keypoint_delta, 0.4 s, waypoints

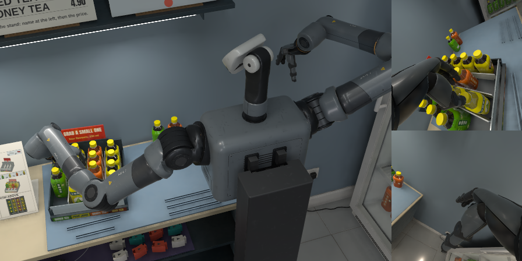R 315 979 1447, 0 100 0, -28 0 96, 96, tips 17 -13 122, 29 106 123, 6 107 125, -18 107 121. L -502 1270 1233, 0 100 1, -59 1 -80, 39, tips 17 -18 124, 26 -74 125, 6 -74 125, -13 -41 62. Camera 1476, -2 66 75, 100 3 0

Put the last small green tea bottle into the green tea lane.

R500500501501499499500500498t500500500 L572500582519499485478500514t500501500i500499500m500499500r500500504
